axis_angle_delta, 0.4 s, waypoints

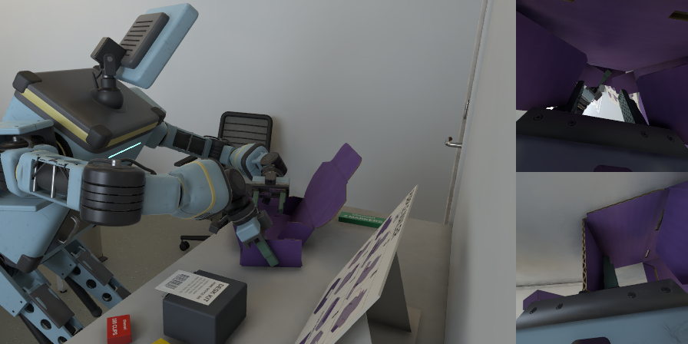R 600 -105 23, 53 10 -84, -17 99 1, 8. L 549 101 65, 9 -94 -33, 100 9 3, 63. Base. Camera 733 -1002 510, -18 94 -29, 98 20 4

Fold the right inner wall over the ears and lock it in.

right position: 0.0 0.0 -2.0; rotation: -0.42 -0.68 -0.60 0.6; gripper: 0.8
left position: 0.1 0.0 -0.4; rotation: -0.12 0.94 0.31 0.9
base: 0.0 0.0 0.0
